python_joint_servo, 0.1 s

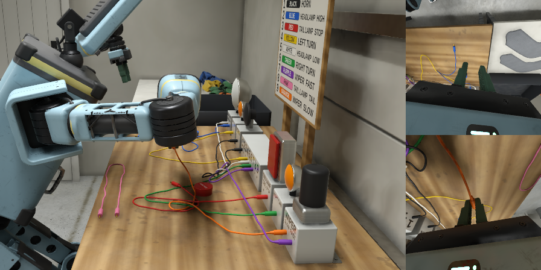R joints 132 47 -91 125 101 -71 -5, 426 -107 93, 5 35 -94, -99 12 -1, 10. L joints 153 88 -83 125 111 -104 13, 366 393 217, 23 -14 -96, 50 87 0, 26. Torso joints 337. Base. Camera 78 -1334 519, 33 90 -30, 94 -33 3
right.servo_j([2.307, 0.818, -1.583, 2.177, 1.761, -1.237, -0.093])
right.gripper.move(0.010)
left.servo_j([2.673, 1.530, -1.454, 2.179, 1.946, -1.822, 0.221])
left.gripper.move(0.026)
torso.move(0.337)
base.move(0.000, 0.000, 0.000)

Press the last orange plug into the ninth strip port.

right.servo_j([2.384, 0.877, -1.579, 2.144, 1.759, -1.285, 0.134])
right.gripper.move(0.000)
left.servo_j([2.673, 1.530, -1.456, 2.179, 1.945, -1.821, 0.220])
